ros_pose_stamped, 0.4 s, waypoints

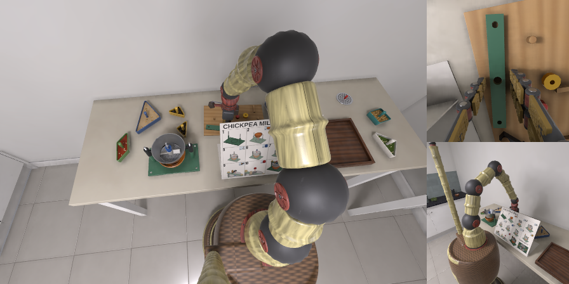R 562 92 37, -1 0 -100, 99 -16 -1, 44. Camera 43 190 871, 46 -2 -89, -5 -100 0
pose: {position: {x: 0.5620, y: 0.0922, z: 0.0373}, orientation: {x: -0.761, y: -0.649, z: 0.002, w: 0.002}}
gripper: {position: 0.0435}

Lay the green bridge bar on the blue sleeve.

pose: {position: {x: 0.5616, y: 0.0924, z: 0.0294}, orientation: {x: -0.761, y: -0.649, z: 0.001, w: 0.002}}
